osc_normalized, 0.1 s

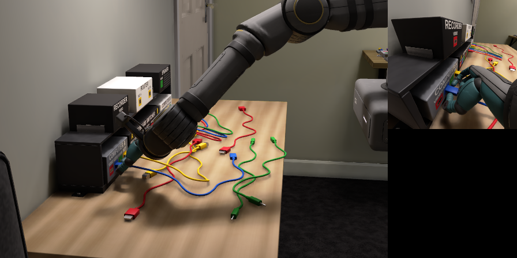R 656 133 789, 70 -1 -71, 1 -100 2, 11, tips 12 23 90, 15 54 92, 5 38 53. Base. Camera 323 1120 1165, 17 -95 -28, -98 -17 -1

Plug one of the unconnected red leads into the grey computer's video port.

[-0.007, 0.001, 0.008, 0.000, 0.000, 0.000, 0.76, 0.000, 0.000, 0.000, 0.000, 0.000, 0.000, 0.000, 0.000, 0.000, 0.000, 0.000, 0.000]
